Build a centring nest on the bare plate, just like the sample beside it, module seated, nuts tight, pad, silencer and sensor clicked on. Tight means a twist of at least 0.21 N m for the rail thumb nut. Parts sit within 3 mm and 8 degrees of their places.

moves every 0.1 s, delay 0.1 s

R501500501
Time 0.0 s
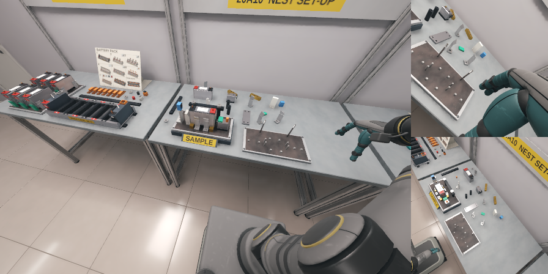C549 R607582313500600500522500597081t513490603i518589604m503590605e539546245 E513549

R500497501
R500490501e500491500
R500481501e500482500
R501473501e500475500
R501472501e500473500
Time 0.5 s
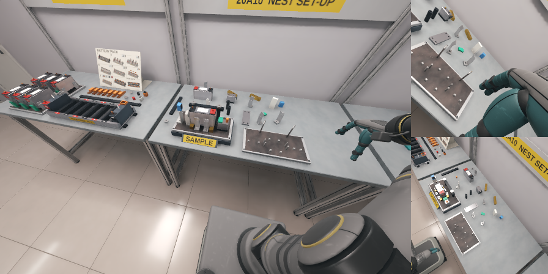C549 R607581313500600500522500597081t513490603i518589604m503590605e539545245 E513549

R501476500e500473500
R501484500e500480500
hold
hold
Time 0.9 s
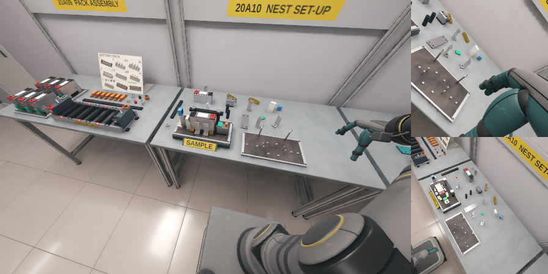C549 R607582313500600500522500597081t513490603i518589604m503590605e539546245 E513549

R500500501
R500500501
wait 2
B502500500
B509500500
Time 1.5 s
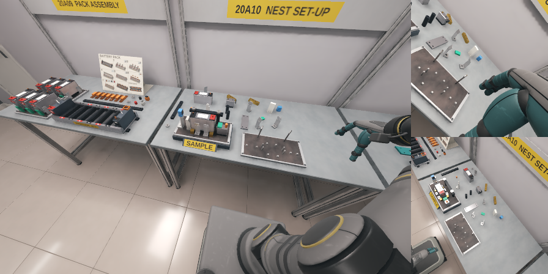C549 R607582313500600500522500597081t513490603i518589604m503590605e539546246 E513549

B521499500
B534499500
B545499500
B554499500
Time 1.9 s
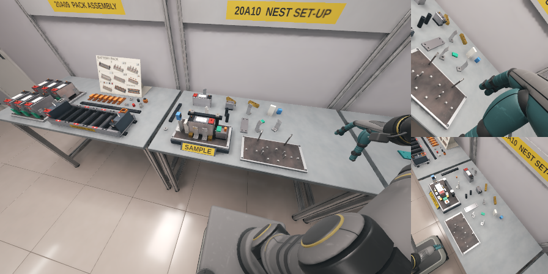C549 R607582313500600500522500597081t513490603i518589604m503590605e539546246 E513549

B560498500
B564498500
B564498500
B562498500
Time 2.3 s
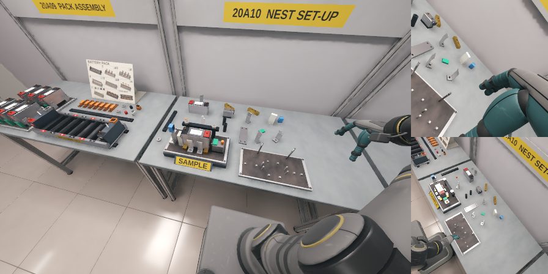C549 R607582313500600500522500597081t513490603i518589604m503590605e539546245 E513549

B558498500
B550499500
B540499500
B529499500
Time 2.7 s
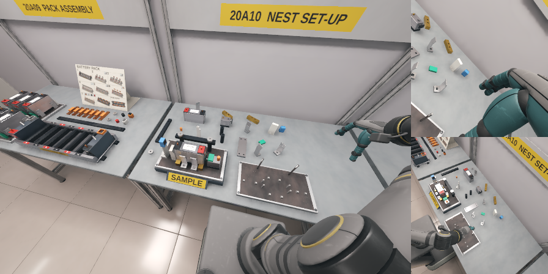C549 R607582313500600500522500597081t513490603i518589604m503590605e539546244 E513549

B517500500
hold
hold
hold
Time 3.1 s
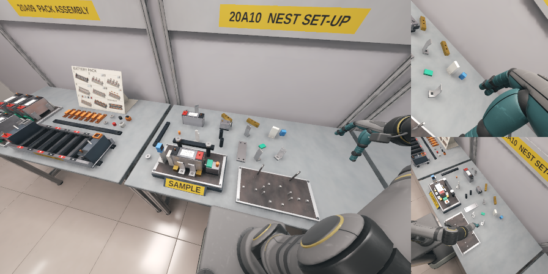C549 R607582313500600500522500597081t513490603i518589604m503590605e539546245 E513549

hold
hold
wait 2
E493501
E472505
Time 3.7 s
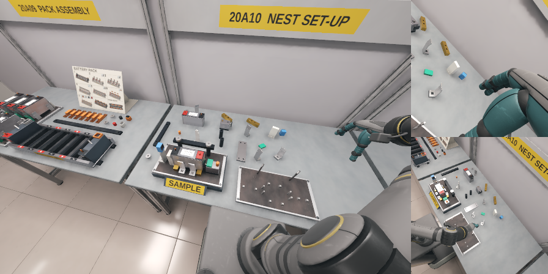C549 R607582313500600500522500597081t513490603i518589604m503590605e539546245 E513549

E446510
E429513
E434512
E457508
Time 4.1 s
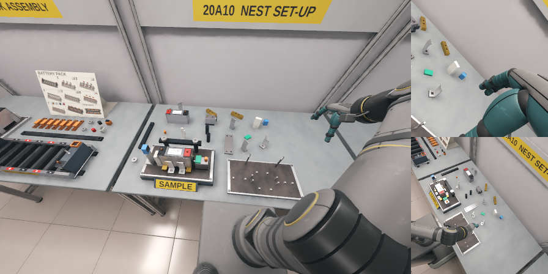C551 R586581334500600500501500600081t513490603i518589604m503590605e535545254 E501552

hold
hold
hold
hold
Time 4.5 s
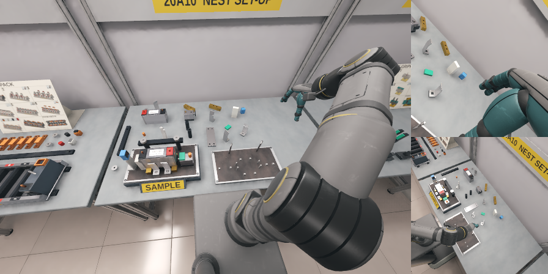C553 R575581343500600500490500599081t513490603i518589604m503590605e532545258 E494553

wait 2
R496502509500501502500t500504501i500497501m500496500
R491506519500503504500t500509501i500491501m500491500
R485513531501505506500t500511501i500489501m500488500
R481519539501507508500t500513500i500488500m500488500
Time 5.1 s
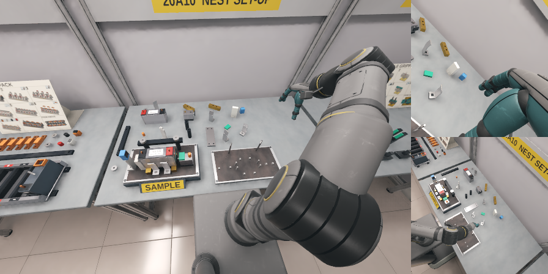C553 R573582347497600500492500600075t513496605i518583606m503584605e533545260 E494553

R477525546502508510500t500511500i500490500m500488500
R474530550502509511500t500511500i500489500m500488500
R473533552502509511500t500506500i500490500m500489500
R473535552503509511500t500505500i500496500m500495500
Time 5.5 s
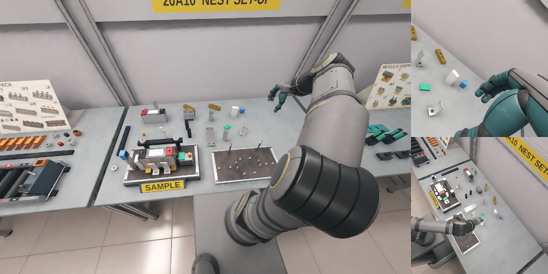C553 R565590361487599502501498600047t513509605i518569606m503569605e537545267 E494553

R473535552503509511500t500504500i500496500m500496500
R473536551504509511500t500504500
R473536551504509511500i500496500
R473537551504509511500t501514498i500489498m500495499
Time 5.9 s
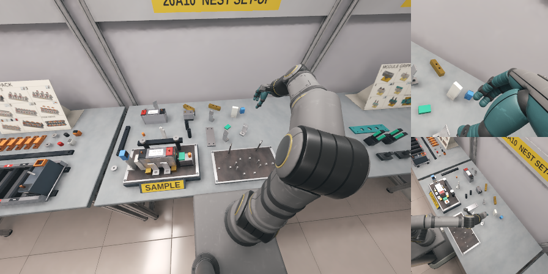C553 R556602378475597507511496599038t513514605i518564606m503564605e542546278 E494553

R473537551505509511500t500503500i500498500m500499500
R474538551505509511500t500499500i500503500m500501500
R474538550505509510500
R473538550505509510500
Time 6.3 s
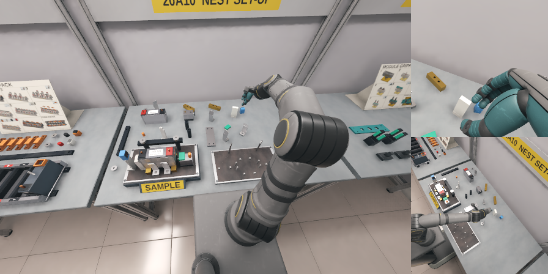C553 R546614395464592514522494597032t513518604i518562605m503563605e546551291 E494553

R474539550506509510500i500501500
R474539549506509510500t500499500
R474539549506509510500
R474539549506509509500
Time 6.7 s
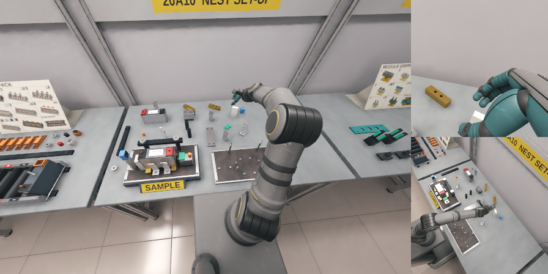C553 R537626411455587522532492595035t513516604i518564605m503564605e548560305 E494553

R474540549506509509500
R474541549507509509500
R474541548507509509500
R475542547507509509500
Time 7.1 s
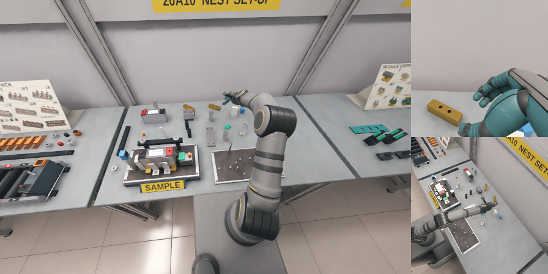C553 R528639428449580532541490590036t513515604i518564605m503564605e546575319 E494553

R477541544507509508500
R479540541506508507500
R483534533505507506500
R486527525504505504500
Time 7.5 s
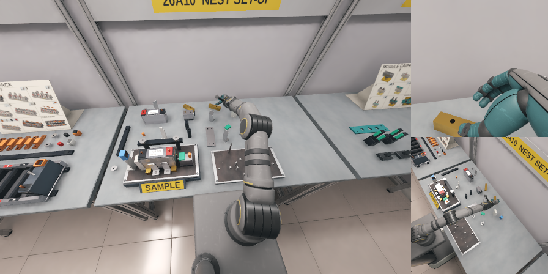C553 R521653442446573542551489585036t513515604i518564605m503564605e539595328 E494553

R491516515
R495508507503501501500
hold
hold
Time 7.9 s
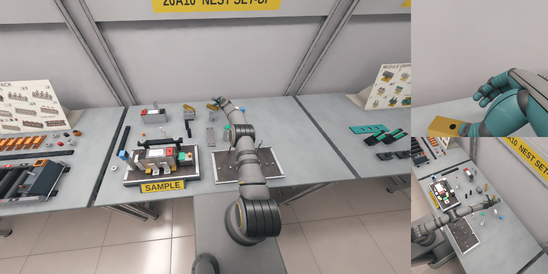C553 R518658447445570545554488584036t513515604i518564605m503564605e536604329 E494553

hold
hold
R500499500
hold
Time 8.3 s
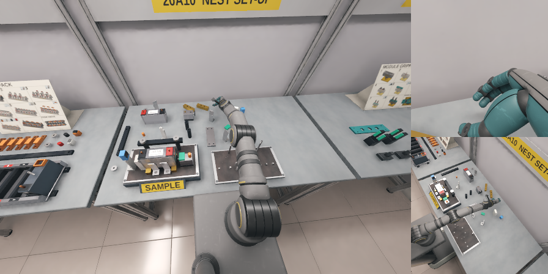C553 R518658447445570546554488583036t513515604i518564605m503564605e536604330 E494553

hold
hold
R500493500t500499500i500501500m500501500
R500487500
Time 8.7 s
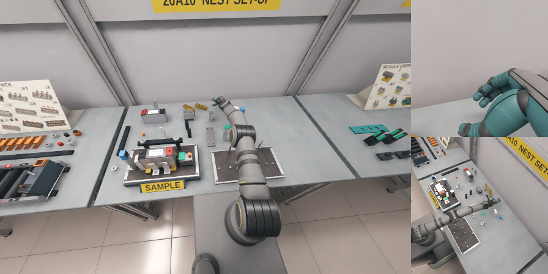C553 R517658447445570546554488583036t513515604i518564605m503564605e536604329 E494553

R500487500
hold
R501497500
hold
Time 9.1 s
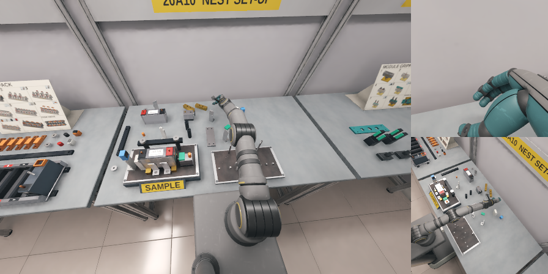C553 R517655447445570546554488583037t513515604i518565605m503564605e535602329 E494553

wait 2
B500501500
B500509500
B500523500
B500538500
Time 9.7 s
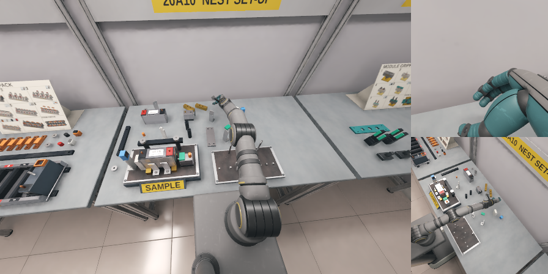C553 R517655447445569546554488583037t513515604i518565605m503564605e532602329 E494553

B500549500
B500555500
B501554501
B501547501
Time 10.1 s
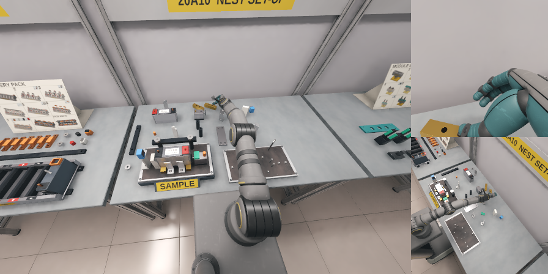C553 R517655447445570546554488583037t513515604i518565605m503564605e532602329 E494553

B500536500
B500521500
hold
hold
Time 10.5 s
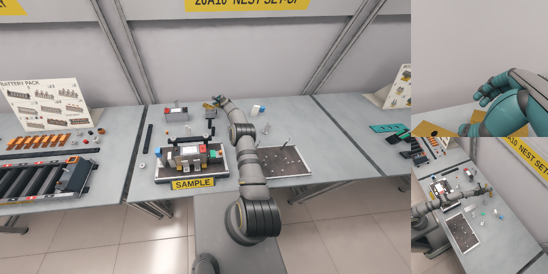C553 R518655448445570546554487583037t513515604i518565605m503564605e537602330 E494553

hold
hold
hold
hold
